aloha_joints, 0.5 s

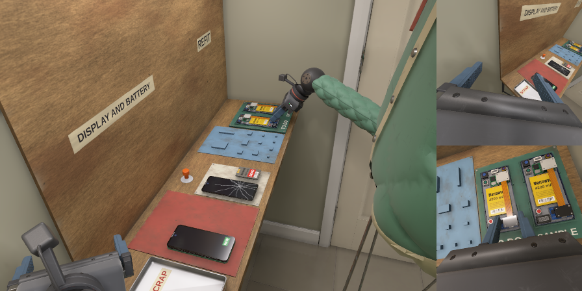R joints -14 18 40 101 49 -69 139, 513 -711 24, 64 6 -77, 9 -100 0, 36. L joints -17 9 13 140 56 -68 136, 534 234 283, 71 -59 -38, -67 -73 -13, 110. Torso joints 930. Base. Camera 192 428 665, 38 -75 -55, -91 -42 -6
[-0.296, 0.164, 0.228, 2.441, 0.974, -1.193, 2.379, 1.00, -0.250, 0.315, 0.701, 1.754, 0.851, -1.201, 2.422, 0.33, 0.930, 0.000, 0.000, 0.000]

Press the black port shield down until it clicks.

[-0.296, 0.164, 0.228, 2.441, 0.974, -1.193, 2.379, 1.00, -0.252, 0.316, 0.705, 1.766, 0.850, -1.207, 2.427, 0.33, 0.930, 0.000, 0.000, 0.000]
